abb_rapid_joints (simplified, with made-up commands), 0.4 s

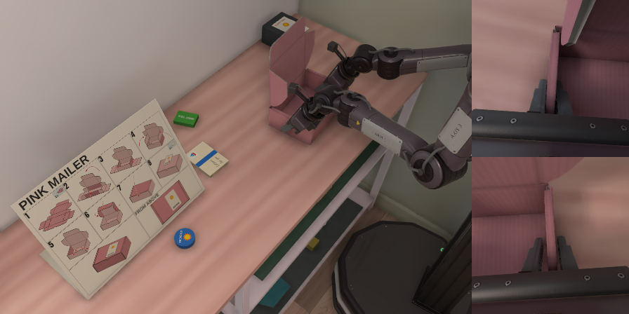R joints 0 5 -27 82 20 -48 9, 525 -116 29, 56 -3 -83, 0 -100 4, 22. L joints 2 5 -28 80 16 -49 13, 530 108 26, 55 1 -84, -1 -100 -2, 11. Torso joints 932. Base. Camera 108 1020 1076, 36 -53 -77, -83 -56 0
T_ROB_R: MoveAbsJ [-0.2,4.7,-27.2,82.1,19.8,-48.2,9.3], v10, fine, tool0;
T_ROB_R: g_MoveTo 21.8;
T_ROB_L: MoveAbsJ [1.7,5.2,-27.8,80.3,15.9,-49.0,13.3], v10, fine, tool0;
T_ROB_L: g_MoveTo 10.6;
Set_torso [931.7];
Set_base [0.0,0.0,0.0];

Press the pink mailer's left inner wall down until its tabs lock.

T_ROB_R: MoveAbsJ [0.3,4.5,-27.0,81.6,19.5,-48.3,9.3], v10, fine, tool0;
T_ROB_L: MoveAbsJ [4.1,4.8,-31.6,73.6,20.6,-45.6,13.0], v80, fine, tool0;
T_ROB_L: g_MoveTo 7.2;
Set_torso [929.9];
Set_base [-0.1,0.1,0.0];
